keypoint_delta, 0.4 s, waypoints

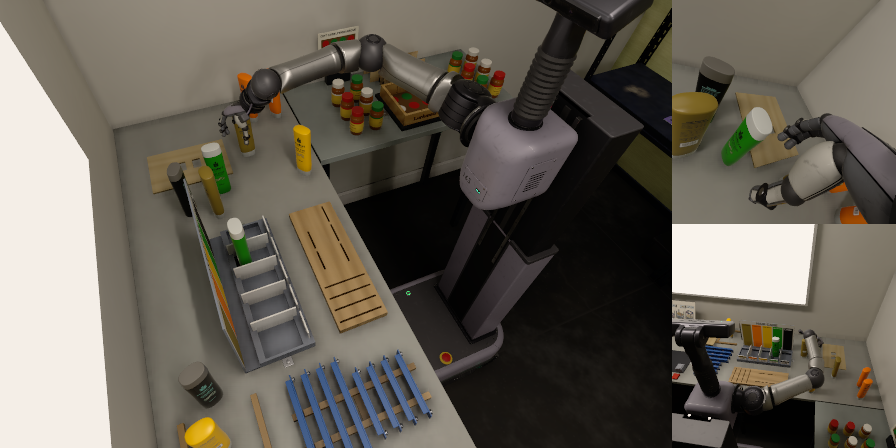R -262 758 866, -8 99 -15, -86 1 51, 58, tips 13 4 105, 20 75 106, 5 74 106, -8 34 55. Base. Camera 955, 1 80 60, 100 -1 0

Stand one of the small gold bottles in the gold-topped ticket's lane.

R501513663432495476495494535t500500500i500500500m500500500r500500500 B500500500
